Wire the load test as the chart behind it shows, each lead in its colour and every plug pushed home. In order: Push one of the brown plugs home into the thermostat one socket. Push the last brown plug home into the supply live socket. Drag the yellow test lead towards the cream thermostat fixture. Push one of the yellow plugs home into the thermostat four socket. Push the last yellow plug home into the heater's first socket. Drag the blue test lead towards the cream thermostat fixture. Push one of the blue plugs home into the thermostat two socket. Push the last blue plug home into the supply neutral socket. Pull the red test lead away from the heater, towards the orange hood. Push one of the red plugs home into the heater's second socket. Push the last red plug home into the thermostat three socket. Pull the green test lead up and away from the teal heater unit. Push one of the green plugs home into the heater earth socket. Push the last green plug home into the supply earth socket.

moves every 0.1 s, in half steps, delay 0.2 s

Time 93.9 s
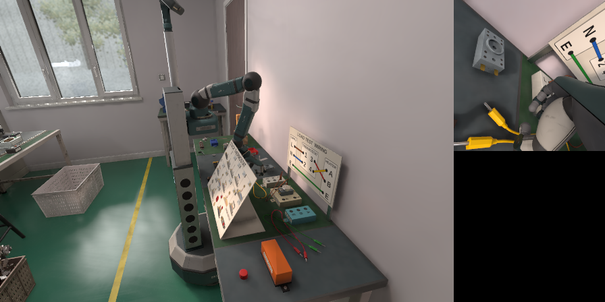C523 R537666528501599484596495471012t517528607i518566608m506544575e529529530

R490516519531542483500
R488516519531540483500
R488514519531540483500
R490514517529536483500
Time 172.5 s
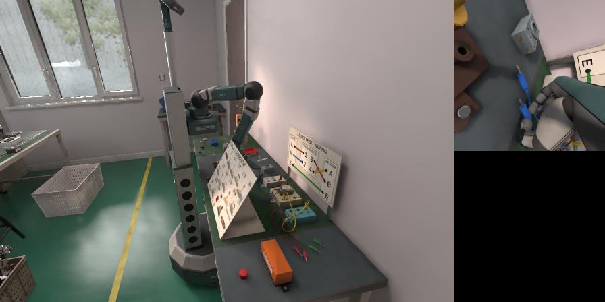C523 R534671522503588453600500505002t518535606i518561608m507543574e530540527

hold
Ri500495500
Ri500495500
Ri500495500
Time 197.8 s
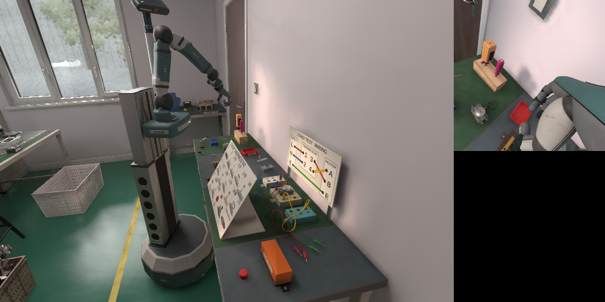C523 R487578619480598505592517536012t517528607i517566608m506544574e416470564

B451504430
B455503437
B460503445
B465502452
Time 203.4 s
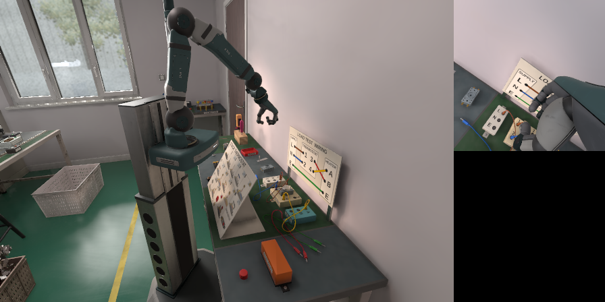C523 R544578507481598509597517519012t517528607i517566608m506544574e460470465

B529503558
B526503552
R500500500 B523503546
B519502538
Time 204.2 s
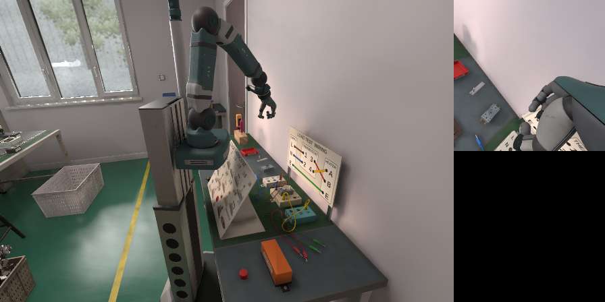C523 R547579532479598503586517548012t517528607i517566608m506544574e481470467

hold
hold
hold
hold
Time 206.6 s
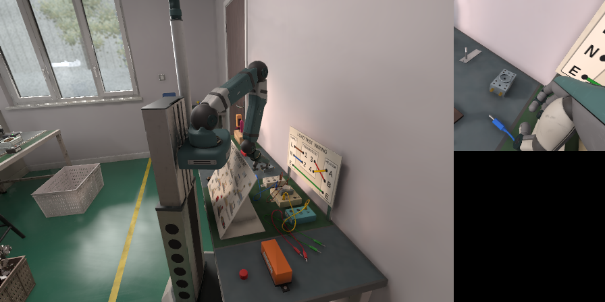C523 R541655525489595527595503531012t517528607i517566608m506544574e532516508

hold
R500500500500500500500
R500502502
R496514511500496500500
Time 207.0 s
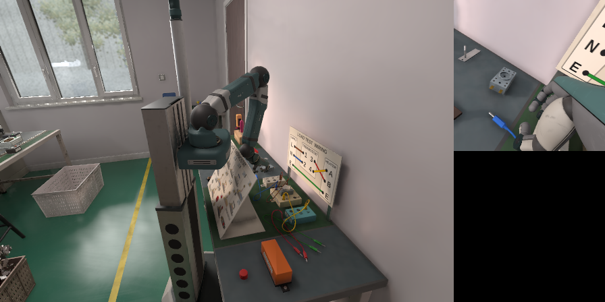C523 R541657525491595529595500530012t517528607i517566608m506544574e535522510

R491528523500494500500
R486540530500492500500
R487544532500490500500
R489540525500492500500
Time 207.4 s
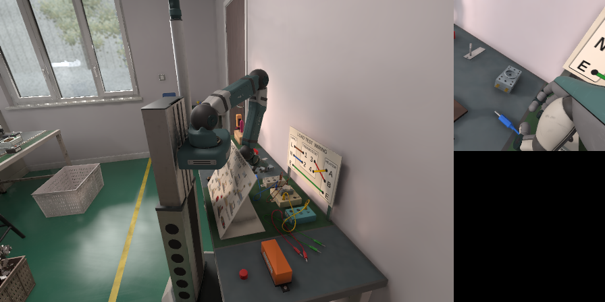C523 R540661528489595529594500533012t517528607i517566608m506544574e534525512

R493532514500496500500
R496528507
R499524502
R500514502
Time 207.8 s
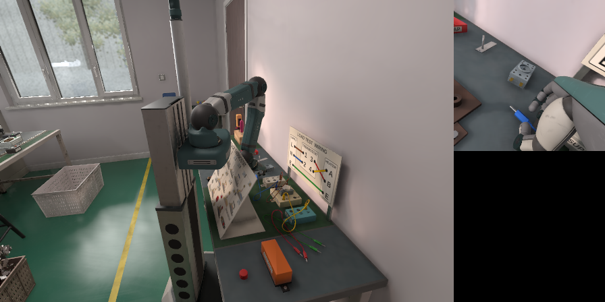C523 R538669533488595528593500538012t517528607i517566608m506544574e533534517

R500504500500500500500
hold
hold
Rt500505500i500495500
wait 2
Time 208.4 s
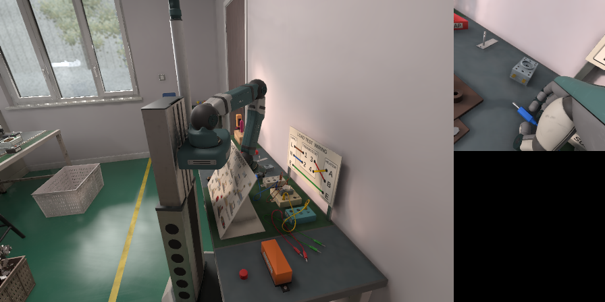C523 R538672533488595529592500538012t518528606i517566608m506544574e533537518

Ri501495500
Ri501495500
Rt500498500
Rt499497500i500495500
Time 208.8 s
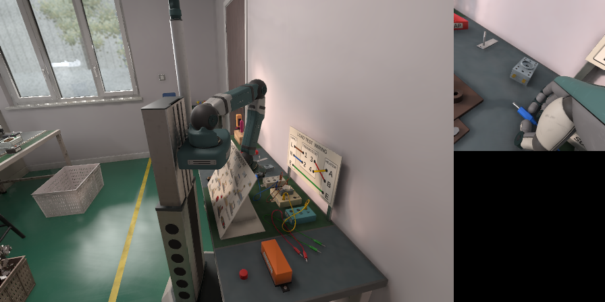C523 R538672533488595529592500538006t518532606i518561608m506544574e533537518

Ri500495500
hold
Ri501495500
Rt500501500i500499499
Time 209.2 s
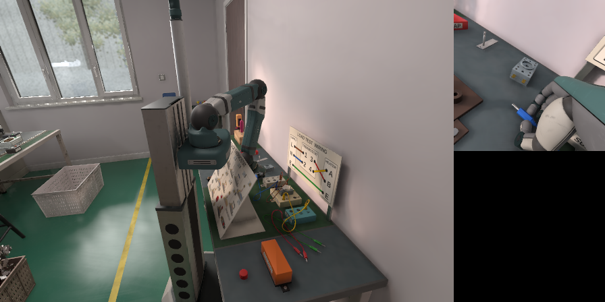C523 R538672533488595529592500538005t517530606i519556608m506544574e533537518

Rt500503499i500498498m500500498
Rt500504499i500498498m500500497
hold
Rt500503500i500496499m500500497
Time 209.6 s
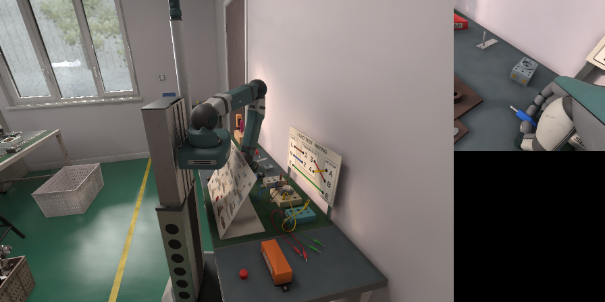C523 R538672533488595529592500538003t517531606i519554607m506544574e533537518

Rm500500497
Rt500502499m500500497
Ri501496498m500500497
hold
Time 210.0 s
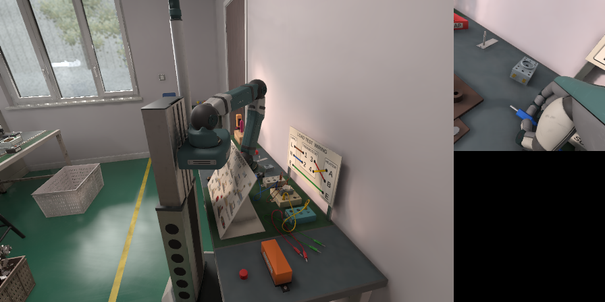C523 R538672533488595529592500538001t518533606i519554608m506544570e533537518

Rm500500497
hold
Rm500500497
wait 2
Rm500501498
hold
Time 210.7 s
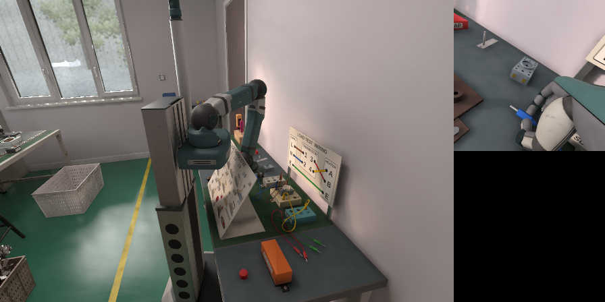C523 R538672533488595529592500538001t518533606i519554608m506544564e533537518

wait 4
R505502505504504501500
R509500512511512504500
R515500519518520506500
R519500520524524507500
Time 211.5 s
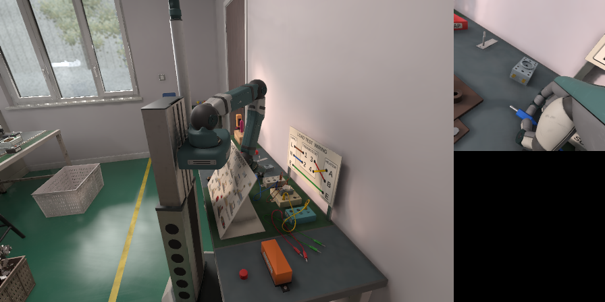C523 R538672533488595530593500537001t518533606i519554607m506545563e533537518

R519500518528526506500t500499500i500498499m500500501
R516500515530524505500m500500503
R511502510524518505500m500499504
R508502506515512503500
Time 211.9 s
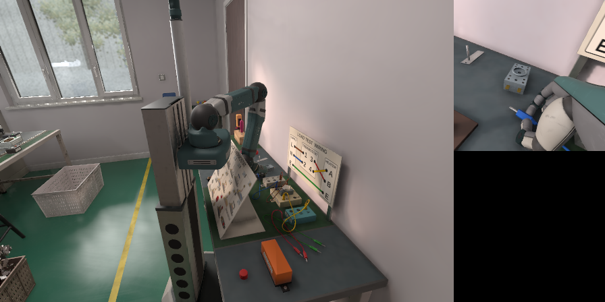C523 R542671538490588547598500521001t518533606i519554608m506545563e534541518

R505502503507506503500
hold
R500502500
Rt500502499i501497499m500500501
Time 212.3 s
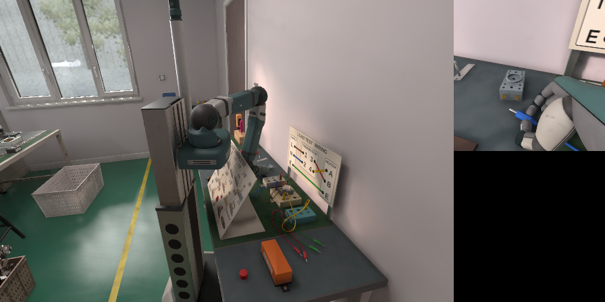C523 R543671540493581558599500511002t518532606i519554608m506544566e535545519

R500498500t500503499i501496498
R500484500t500506498i501493497m500501500
R502464500500498498500t500507497i501492495m500501498
R506446492492492492500t500503498i501495497m500500497
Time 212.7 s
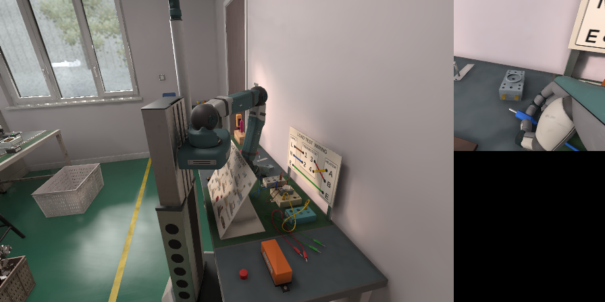C523 R543671540493581558599500511002t518532606i519554608m506544567e535545519

R515436484482484484500t500502498m500500497
R523442476469474474500m500501498
R530452470459464466500m500501498
R532458470455458463500
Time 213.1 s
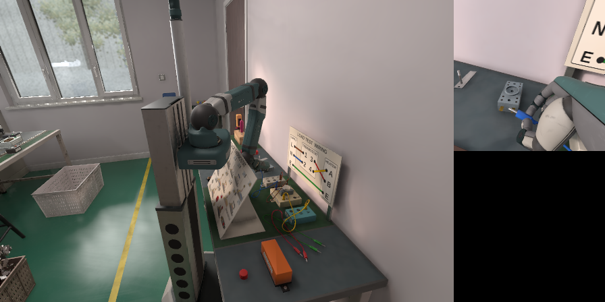C523 R545661538495585552598495517000t517534606i519554608m506544564e534533516

R530458470455456463500
R530460470455456463500
R530462470456456461500
R528466471458456459500
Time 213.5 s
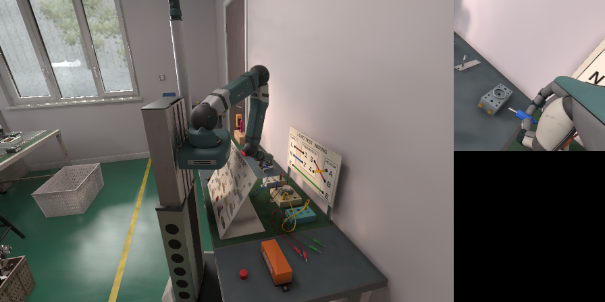C523 R552652531508597523585481548000t517534606i519554608m506545563e534519508

R526470469458456459500i501494497
R525474465459458456500
R522478462459460454500t500501499i500495497
R520484461460462452500t501502498i501494496
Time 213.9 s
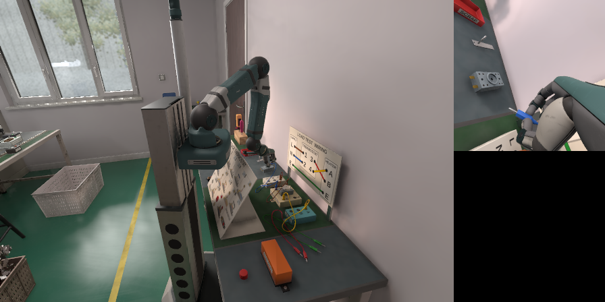C523 R559644523534594498558481579000t517534606i519554608m506545563e533511503

R518490461462466451500t501501499i501495497
R513504466466472459500t500501499
R510518473474480467500
R506534482485490479500
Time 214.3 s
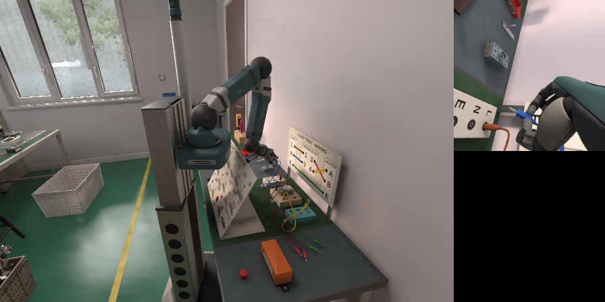C523 R564640515566574487528492595001t518534606i519554608m506545563e536513501

R503542493494496491500
R500542498
R500534500
R500520498500500500500
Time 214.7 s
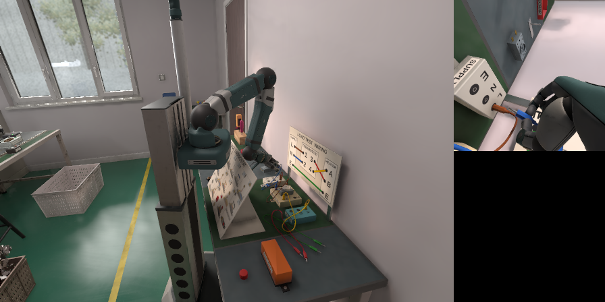C523 R566645511578561485518501598001t518534606i520554608m506545563e541524502

hold
hold
hold
R496512501505502497500
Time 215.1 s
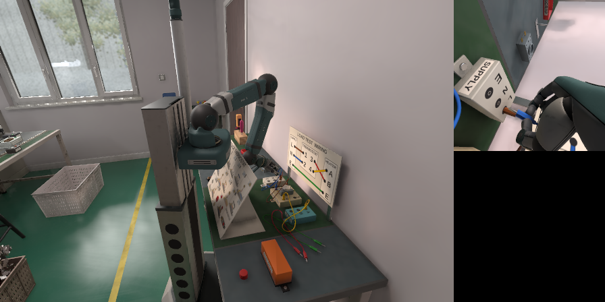C523 R566650511578560485518501598001t518534606i520554608m506545563e543530503

R494522499511502495500
R494518499
hold
hold
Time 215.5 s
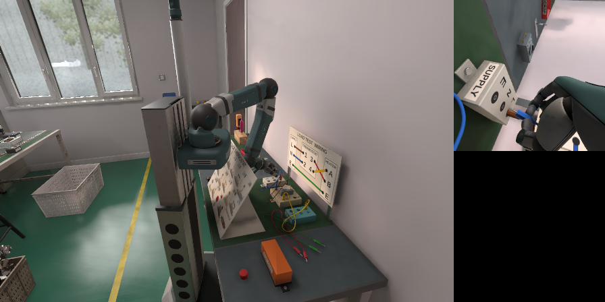C523 R565653511579559487520496598001t517534606i520554608m506545563e544535504

hold
R502504500498500500500
R502508500496498501500
R500506500
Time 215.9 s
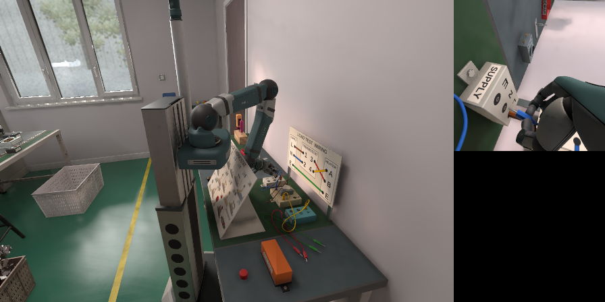C523 R565653511579559487519496598001t517534606i520554608m506545563e544536504

R500504500
R500506500
R500506500
R498504500
